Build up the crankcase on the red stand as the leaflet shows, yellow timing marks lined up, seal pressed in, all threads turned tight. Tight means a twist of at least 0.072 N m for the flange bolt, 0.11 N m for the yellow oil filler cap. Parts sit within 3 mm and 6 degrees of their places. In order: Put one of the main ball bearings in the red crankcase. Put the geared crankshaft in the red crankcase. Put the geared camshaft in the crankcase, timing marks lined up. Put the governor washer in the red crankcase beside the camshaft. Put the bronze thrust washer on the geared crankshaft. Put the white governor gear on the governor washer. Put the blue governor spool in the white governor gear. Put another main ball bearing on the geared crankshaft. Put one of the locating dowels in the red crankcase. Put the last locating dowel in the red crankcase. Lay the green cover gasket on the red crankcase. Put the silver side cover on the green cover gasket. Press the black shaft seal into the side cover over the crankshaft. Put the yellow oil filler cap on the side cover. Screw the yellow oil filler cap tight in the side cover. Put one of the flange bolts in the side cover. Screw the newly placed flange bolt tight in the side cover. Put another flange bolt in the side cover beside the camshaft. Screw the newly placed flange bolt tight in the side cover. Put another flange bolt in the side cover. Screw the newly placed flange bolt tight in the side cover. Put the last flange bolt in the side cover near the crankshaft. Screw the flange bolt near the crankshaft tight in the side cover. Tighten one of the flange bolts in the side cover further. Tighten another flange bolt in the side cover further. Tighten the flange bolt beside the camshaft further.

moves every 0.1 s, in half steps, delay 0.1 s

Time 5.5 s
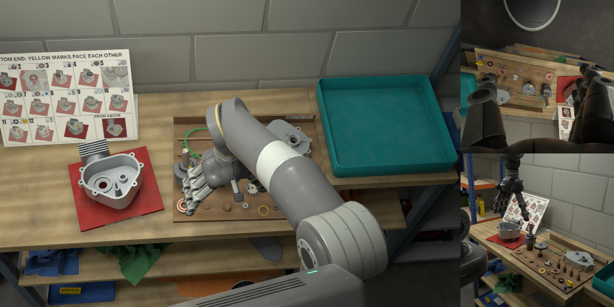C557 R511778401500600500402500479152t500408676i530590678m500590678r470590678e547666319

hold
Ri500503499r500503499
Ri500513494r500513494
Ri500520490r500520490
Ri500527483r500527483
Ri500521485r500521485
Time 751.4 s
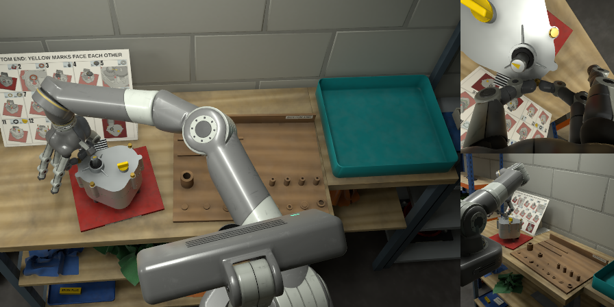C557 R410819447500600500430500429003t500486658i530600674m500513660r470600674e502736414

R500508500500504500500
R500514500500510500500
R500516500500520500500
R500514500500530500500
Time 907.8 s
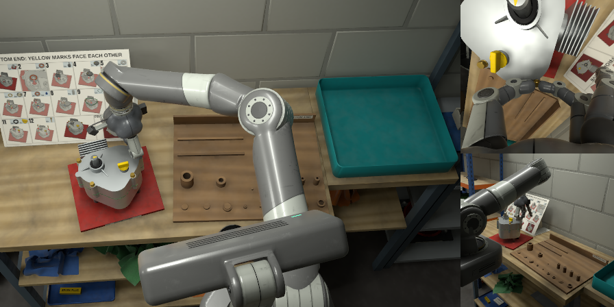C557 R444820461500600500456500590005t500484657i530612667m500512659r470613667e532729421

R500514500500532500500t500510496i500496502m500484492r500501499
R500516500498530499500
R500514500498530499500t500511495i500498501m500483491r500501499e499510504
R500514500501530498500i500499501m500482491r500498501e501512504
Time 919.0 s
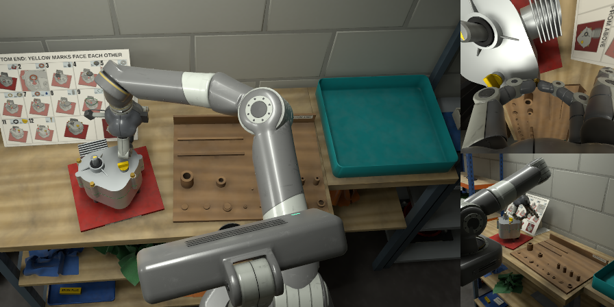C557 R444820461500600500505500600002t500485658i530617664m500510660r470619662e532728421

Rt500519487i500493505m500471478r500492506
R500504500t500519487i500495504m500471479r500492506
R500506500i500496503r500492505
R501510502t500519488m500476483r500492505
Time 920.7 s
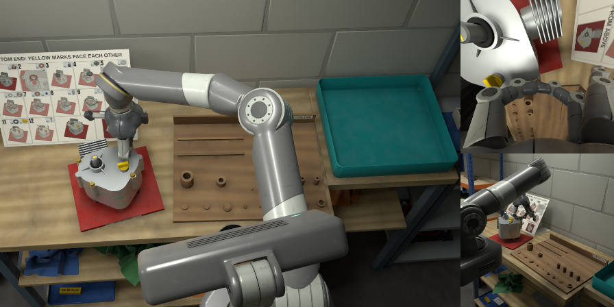C557 R444820461500600501507499600000t500491653i530608670m500504656r470595676e532728421

R502514501498530499500
R502514501500530500500
R502514501500530500500e501510504
R500516500498532499500e501512504
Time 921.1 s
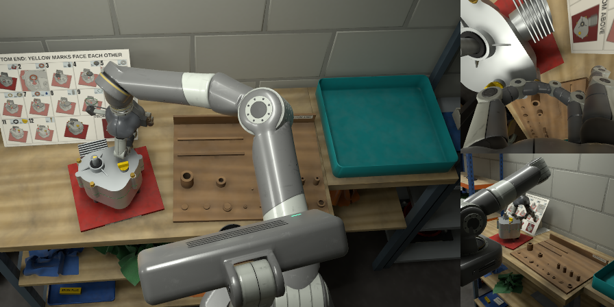C557 R444820461500600501529499596000t500492653i530608670m500504656r470595676e532728421

R502516501498532499500e497508503
R502516501500530500500e499504502
R502516501500530500500e501506502
R502516501498530499500e497508503
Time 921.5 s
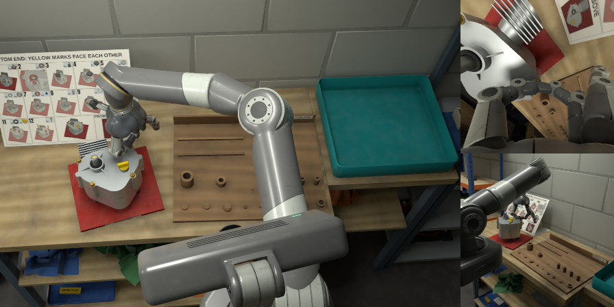C557 R444820461500600501551499586000t500492653i530608670m500505657r470595676e532728421

R502516501498532499500e499508504
R502516501500532500500e501508504
R502516501500530500500e501508502
R502516501498530499500m500474482e499508502
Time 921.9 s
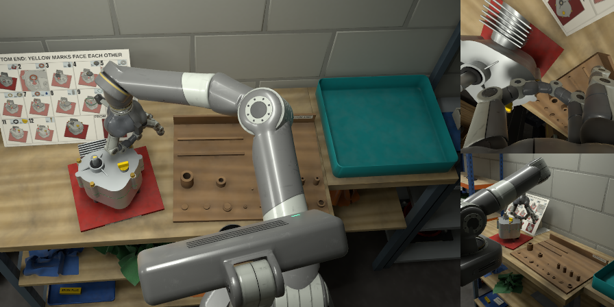C557 R444820461500600501570500572000t500491653i530608670m500506657r470595676e532728421

R502518499498530499500e499506502
R502518499500528500500m500473482e501504502
R502518499500518500500e503508505
hold
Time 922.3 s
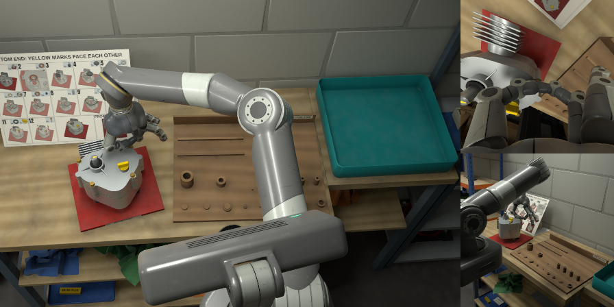C557 R444820461500600501583500555000t500491654i530608670m500505657r470595676e532728421

hold
hold
R502510501t500512494i500501499m500477485r500503499
R502504501499496498500t500504499i500505496m500489494r500513493
R504500501498492499500t500494503i500510492m500505501r500525485
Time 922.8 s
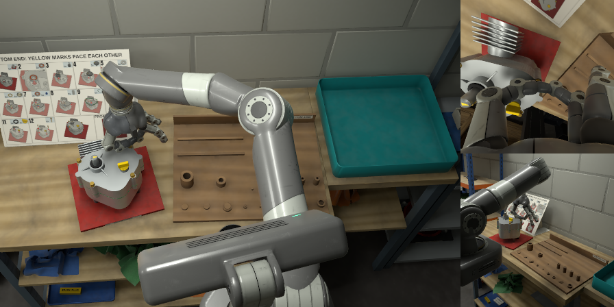C557 R444820461500600501584500555000t500490654i530607671m500506657r470597675e531728421

R504498501500492500500t500491503i500512491m500510502r500520487
R504498501r500515489
R500498500m500507502r500508493
Rm500504501
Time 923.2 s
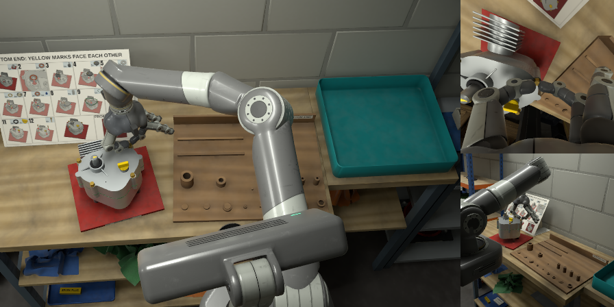C557 R444819461500600500581499559009t500483657i530615666m500515659r470621660e532727421

Ri500505496m500501501r500503498
Ri500505496
Ri500505496
Ri500505496
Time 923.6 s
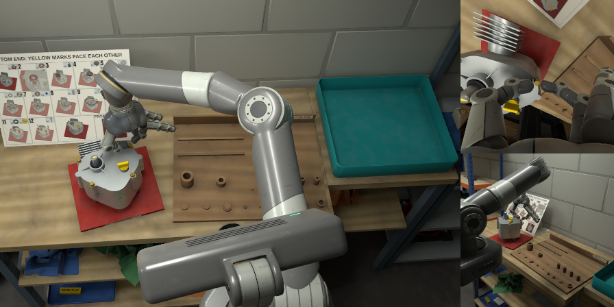C557 R444819461500600500581500558012t500481657i530619662m500517660r470625656e531727421

Ri500505495
R500500500500494500500
R500500500500470500500i500505496
R500502500500446500500
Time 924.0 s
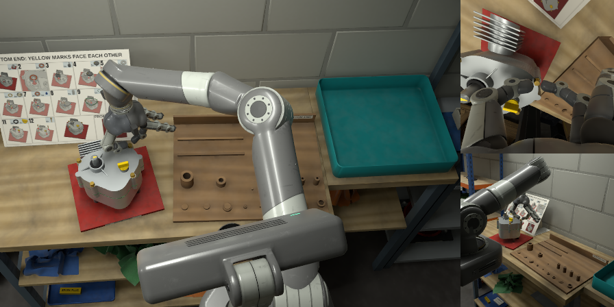C557 R444819461500600500578500563012t500481657i530620661m500517660r470625657e531727421

R500502500500436500500i500504496e503506503
R500502500500438500500i500501499
R502502501500462500500
R500502500
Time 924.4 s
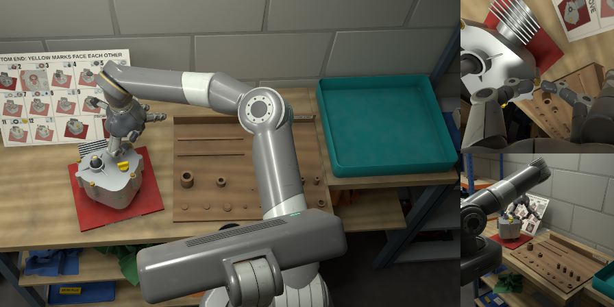C557 R444820461500600501543499590012t500481657i530625657m500517660r470625657e532728421

R500502500
hold
hold
hold
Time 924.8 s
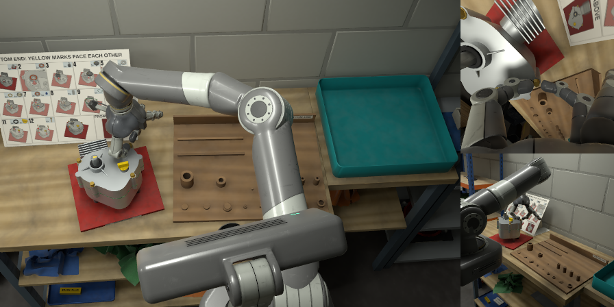C557 R444820461500600501541499591012t500481657i530625657m500517660r470625657e532728421

Rt500505501m500494500
hold
Rt500505500m500494499
Rt500500499m500499499
Rt500502498i500497502m500494497r500498501
Rt500503498i500496504r500497502
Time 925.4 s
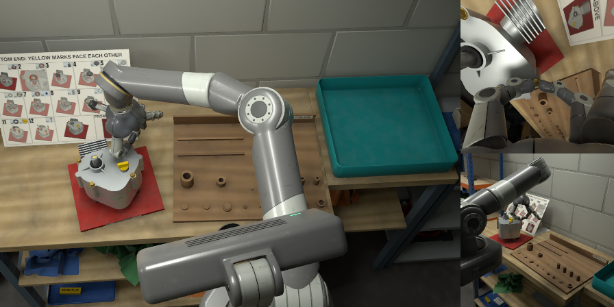C557 R444820461500600501542499591005t500484658i530625657m500512660r470625657e532728421

Ri500495504r500495504
hold
Rt500504498i500496503m500493497r500496503
R500504500i500497502m500493496r500496503
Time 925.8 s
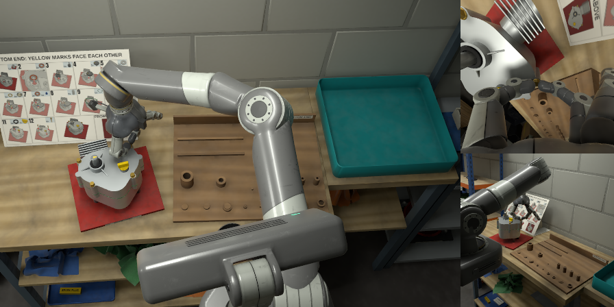C557 R444820461500600501542499591004t500484658i530619662m500512660r470619661e532728421

R500506500t500505497i500497503m500492496r500496503
R500510500
R500512500t500506497i500497502m500490495r500497502
R500514500i500501499r500497502
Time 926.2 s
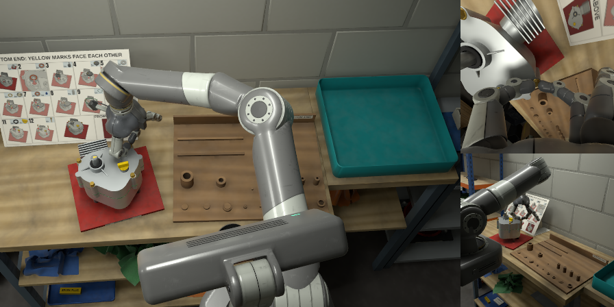C557 R444820461500600501542499591004t500484657i530615665m500512660r470615665e532728421

R500516500t500507497i500501499m500489495
Ri500498501m500488494r500498502
R500516500
Rt500508496i500496503m500486493r500498502
hold
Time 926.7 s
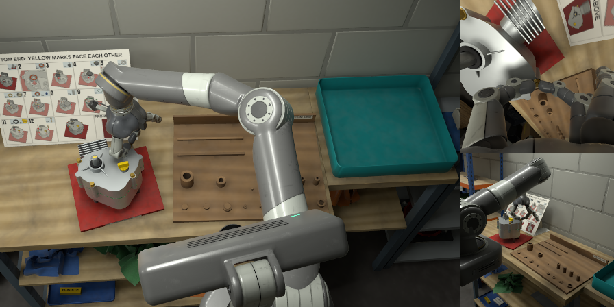C557 R444820461500600501542499591004t500484657i530613667m500512659r470612667e532728421

Rt500509496i500497502m500485493r500497502
hold
R500516500498506499500i500498501m500483492
R500516500498518499500t500510495i500498501m500483491r500498501
R500516500500528500500
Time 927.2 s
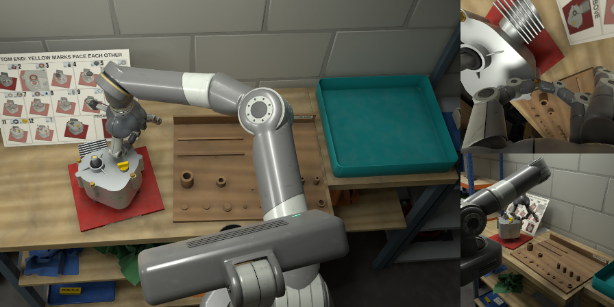C557 R444820461500600500548500588004t500485657i530609669m500512659r470609669e531728421

R500516500500530500500t500511495i500498501m500481490r500498501e501508502
R500516500499530498500e501512502
R500516500499530498500t500512494i500498501m500480489r500498501
R500516500500530500500
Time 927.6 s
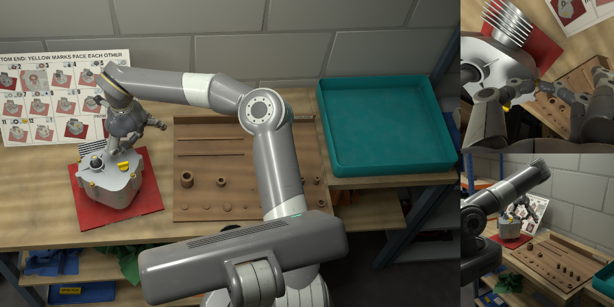C557 R444820461500600500566500575004t500485657i530607670m500512659r470607670e531728421

R500516500500532500500i500498501m500479488r500498501
R500516500498532499500
R500516500498530499500t500513493i500497502m500477487r500497502
R500514500500530500500
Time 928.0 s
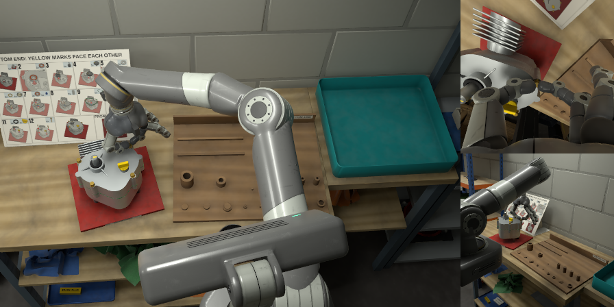C557 R444820461500600500582500557003t500485657i530605671m500511659r470605671e531728421

R500514500501530498500t500514492i500497502m500477486r500497502e501508502
R500514500501532498500
R500514500500532500500i500498501m500476485r500498501
R498514499500530500500t500514492i500498501r500498501
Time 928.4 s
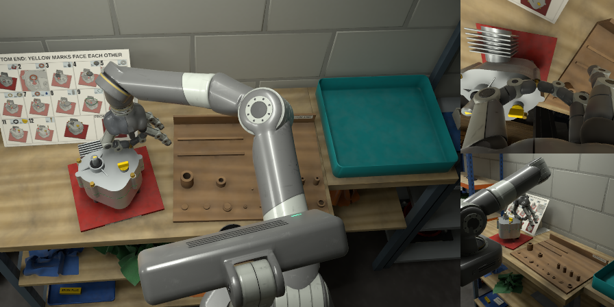C557 R445821461500600501593500536001t500486657i530602673m500510659r470602673e532728421

R498514499498530499500t500515491i500498501m500475484r500498501
R498514499498524499500i500498501m500475483r500498501
hold
Rt500516490i500498501m500473482r500498501
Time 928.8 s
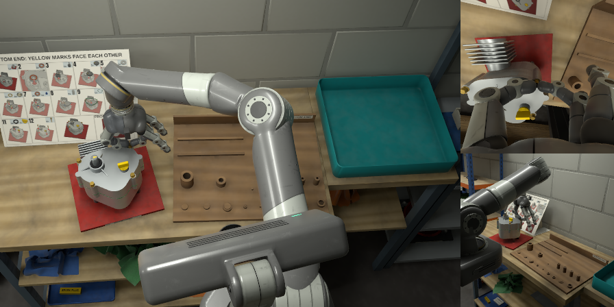C557 R445821461500600500598500521001t500486657i530600674m500510659r470600674e531728421

hold
Ri500497501m500472481r500497501
R498510499t500509495i500499500m500485491r500499500
R498502499501498498500t500500499i500501499m500499500r500501499
R498498499500496500500t500498500m500501500
R498494499500494500500t500497500m500502500
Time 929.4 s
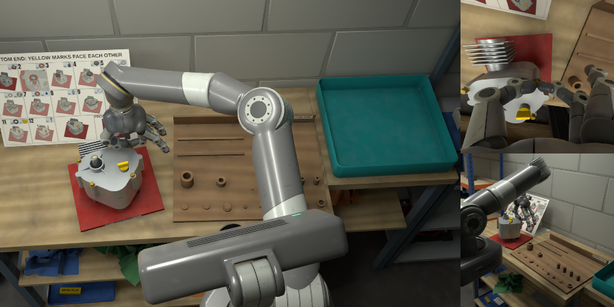C557 R444820461500600500598500522002t500486657i530598674m500511659r470598674e531727421

R501494498500494500500t500496500i500501500m500503499r500501500
R500496500m500503500
Ri500503499m500503500r500503499
Rt500499501i500513493m500502501r500513492
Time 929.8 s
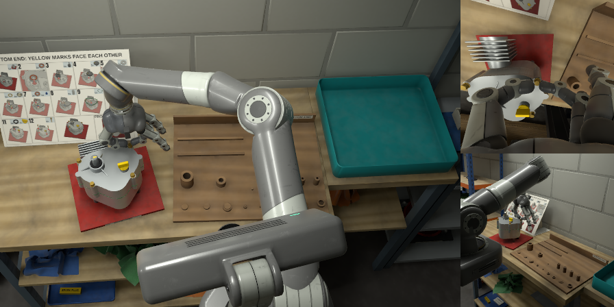C557 R444819461500600500597500525009t500482657i530600674m500514659r470600674e531726420

Ri500516490m500502501r500518489
Ri500516489r500518488
Ri500512490r500511491
Ri500509493r500506495
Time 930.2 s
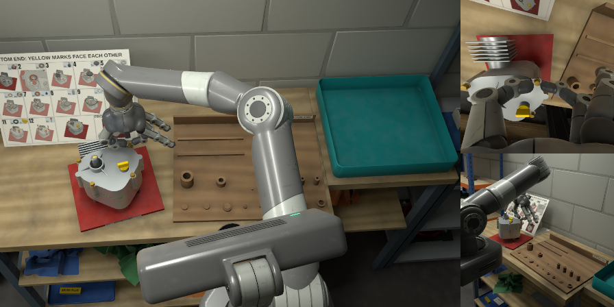C557 R444819461500600500597500525011t500481657i530617663m500516660r470620661e531726420

Rr500504496
R500500500500478500500e503506503
R500500500500440500500r500504496
R502500501500414500500r500505496
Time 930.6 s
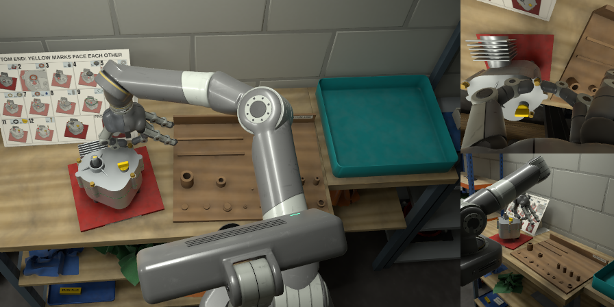C557 R444819461500600500593500538012t500481658i530625657m500516660r470621660e532727421

R500500500500406500500e501506502
R500502500500406500500r500503497
R500502500500408500500
R500500500501412498500i500500499e498504501
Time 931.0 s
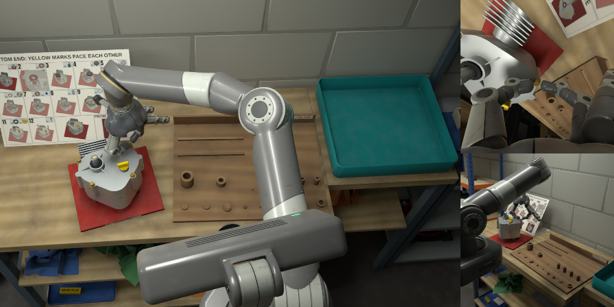C557 R444820461500600500545500589012t500481658i530624657m500516660r470625657e532727421

R498500499501444498500
R500502500500480500500i500502498
R502502501
hold
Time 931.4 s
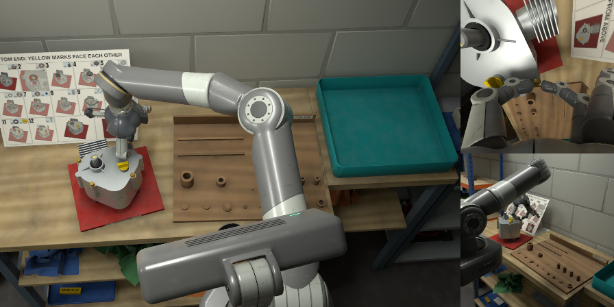C557 R444820461500600501511499599012t500481658i530621660m500516660r470625657e532728421

hold
Rt500503500i500502498m500497500
Rt500505500m500495500
Rm500495500
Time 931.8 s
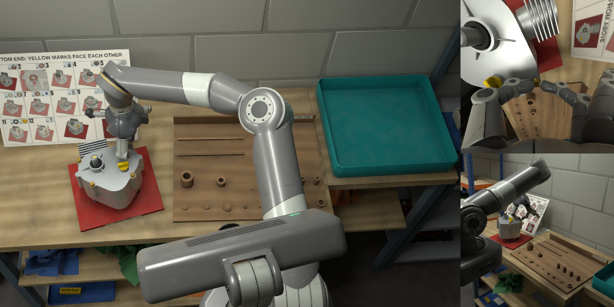C557 R444820461500600501512499599007t500484658i530622659m500514660r470625657e532728421

Rt500499500m500495500
Rt500499500m500499500
Rt500503498i500501499m500495497r500497503
Ri500500499m500496497r500495504
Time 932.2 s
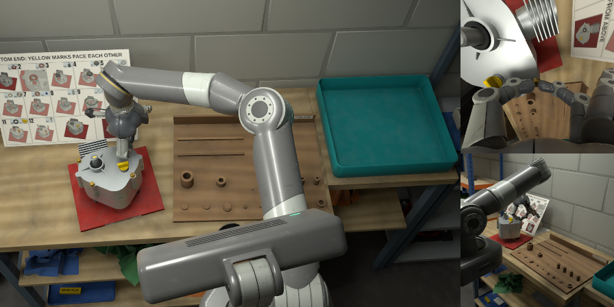C557 R444820461500600501512499599004t500483658i530622660m500511660r470625657e532728421

Rt500504498i500499500r500495504
Rt500504498m500495497r500496503
R500502500t500505498i500502498m500494497r500496503
R500504500i500503497m500493497r500496503
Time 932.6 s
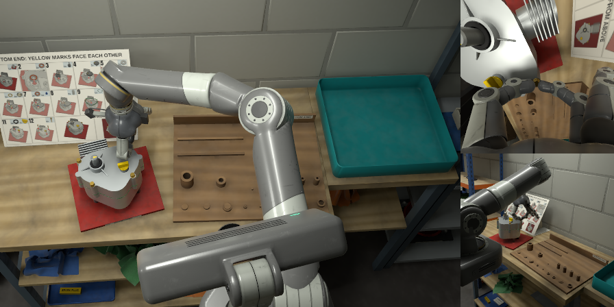C557 R444820461500600501512499599004t500484658i530616665m500512660r470619662e532728421

R500508500
R500510500t500506497i500504497m500492496r500497502
R500514500i500504497m500491495r500497502
R500516500
R500516500t500507497i500501499m500489495r500498502
